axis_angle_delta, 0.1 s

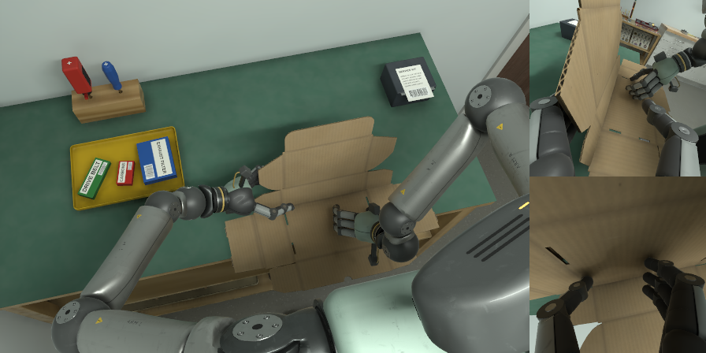R 400 -77 847, 62 11 -78, 1 99 14, 74, tips 0 -46 145, 23 46 146, 0 45 147, -23 45 147. L 460 112 953, 6 -93 -37, -97 -14 20, 76, tips 0 45 145, 23 -48 146, 0 -48 146, -23 -49 146. Base. Camera 48 245 2004, 40 -9 -91, -22 -98 0

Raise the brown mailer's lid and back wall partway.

right position: -0.2 0.2 -0.9; rotation: 0.92 0.33 0.21 1.4; gripper: 8.0; thumb: 0.0 -0.5 0.1; index: 0.0 -0.3 0.0; middle: 0.0 0.0 0.0; ring: 0.0 0.0 0.0
left position: -3.0 0.3 -0.3; rotation: 0.02 -0.75 -0.66 7.9; gripper: 8.0; thumb: 0.0 0.2 0.0; index: 0.0 0.2 0.0; middle: 0.0 -0.2 0.0; ring: 0.0 0.3 0.0
base: 0.0 0.0 0.0
